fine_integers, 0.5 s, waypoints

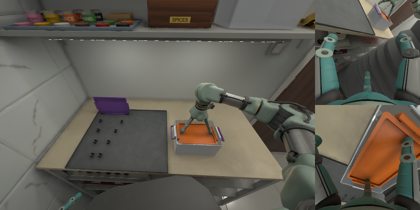R 477 -292 109, -1 0 -100, -98 20 1, 142, tips 0 -103 132, 79 45 144, -79 45 144. L 182 218 112, 52 -79 -32, -9 -43 90, 142, tips 0 82 147, 71 -41 147, -71 -41 147. Base. Camera 106 -14 641, 73 -12 -67, -17 -99 0
47695,-29249,10945,19800,-24323,-70,14210,0,-10341,13157,7851,4535,14393,-7890,4547,14370,18192,21778,11216,19318,2560,6055,14210,0,8198,14659,7106,-4106,14654,-7105,-4105,14655,0,0,0

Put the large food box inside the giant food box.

47510,-29239,10759,19802,-24343,-77,14210,0,-10326,13104,10358,4929,11592,-10382,4959,11571,18152,21795,11224,19310,2562,6057,14210,0,8202,14656,7108,-4107,14653,-7108,-4107,14653,-1,-9,-4
